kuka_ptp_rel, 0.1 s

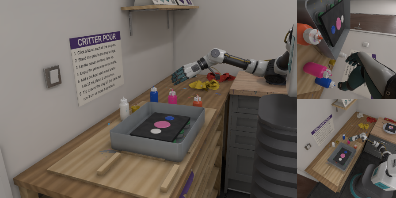R joints 12 52 99 78 -49 -94, 566 -421 208, 79 -21 -57, 25 97 0, 72, tips 15 3 124, 21 90 125, 4 91 125, -12 91 121, -27 91 109. Torso joints 445. Base. Camera 150 900 568, 40 -86 -32, -91 -41 -4

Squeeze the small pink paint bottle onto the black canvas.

PTP_REL {A1 0.00, A2 0.05, A3 -0.11, A4 0.17, A5 0.04, A6 -0.13}
GRIP(72.2)
SET_base({forward 0.7, left 0.3, turn_left -0.19})
